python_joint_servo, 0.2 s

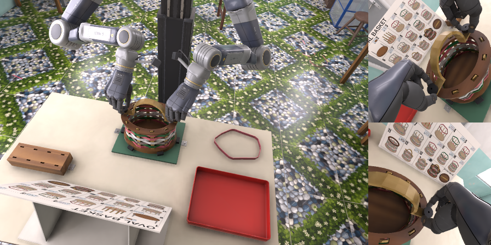R joints 41 41 -98 114 5 -96 76, 416 -86 152, 0 0 -100, 98 -20 0, 9, tips 16 30 124, 16 64 125, 7 44 71, -9 40 63, -21 39 57. L joints 66 31 -94 115 27 -73 9, 417 97 151, 0 0 -100, -85 53 0, 8, tips 13 -31 124, 16 -64 125, 7 -44 70, -10 -40 62, -21 -39 56. Torso joints 660. Base. Camera 977 170 813, -63 -5 -77, -16 98 7
right.servo_j([0.717, 0.716, -1.704, 1.994, 0.086, -1.674, 1.324])
right.gripper.move(0.009)
right.move_thumb(0.016, 0.030, 0.124)
right.move_index(0.016, 0.064, 0.125)
right.move_middle(0.007, 0.044, 0.071)
right.move_ring(-0.009, 0.040, 0.063)
right.move_little(-0.021, 0.039, 0.057)
left.servo_j([1.153, 0.539, -1.646, 2.013, 0.474, -1.271, 0.157])
left.gripper.move(0.008)
left.move_thumb(0.013, -0.031, 0.124)
left.move_index(0.016, -0.064, 0.125)
left.move_middle(0.007, -0.044, 0.070)
left.move_ring(-0.010, -0.040, 0.062)
left.move_little(-0.021, -0.039, 0.056)
torso.move(0.660)
base.move(0.000, 0.000, 0.000)

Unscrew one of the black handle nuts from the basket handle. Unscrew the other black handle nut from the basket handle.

right.servo_j([0.926, 0.891, -1.835, 2.039, 0.338, -1.275, 0.952])
right.gripper.move(0.000)
right.move_thumb(0.016, 0.043, 0.120)
right.move_index(0.017, 0.053, 0.122)
right.move_middle(0.006, 0.044, 0.069)
right.move_ring(-0.010, 0.040, 0.061)
right.move_little(-0.020, 0.040, 0.055)
left.servo_j([1.019, 0.345, -1.600, 2.041, 0.006, -1.471, 0.590])
left.gripper.move(0.000)
left.move_thumb(0.017, -0.045, 0.120)
left.move_index(0.017, -0.052, 0.121)
left.move_middle(0.007, -0.044, 0.068)
left.move_ring(-0.010, -0.040, 0.060)
left.move_little(-0.020, -0.040, 0.055)
